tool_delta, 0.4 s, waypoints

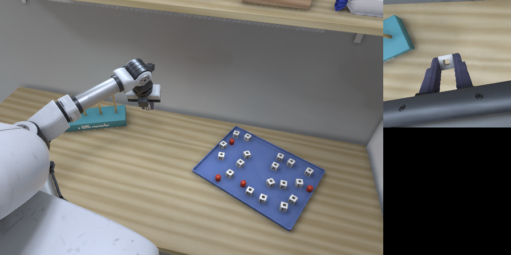R -150 713 882, 1 91 41, 100 0 -2, 21. Base. Camera 867, 1 68 73, 100 -2 0

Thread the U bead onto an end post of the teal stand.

R534347489505500491479
